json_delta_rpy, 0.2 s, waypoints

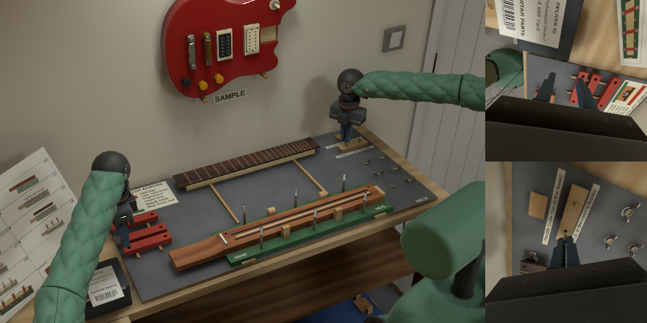R 895 -319 64, 0 0 -100, -85 -52 0, 5. L 677 507 133, 0 0 -100, 100 0 0, 40. Base. Camera -478 721 1150, 74 -35 -57, -44 -90 -1

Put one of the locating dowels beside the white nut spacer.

{"right": {"position": {"x": -49.9, "y": 114.4, "z": 0.6}, "rotation": {"roll": -0.1, "pitch": 0.2, "yaw": 26.4}, "grip": 0.00}, "left": {"position": {"x": -0.2, "y": 0.6, "z": -0.6}, "rotation": {"roll": -0.3, "pitch": -0.2, "yaw": -0.2}}, "base": {"forward": 0.0, "left": -0.1, "turn_left": -0.1}}
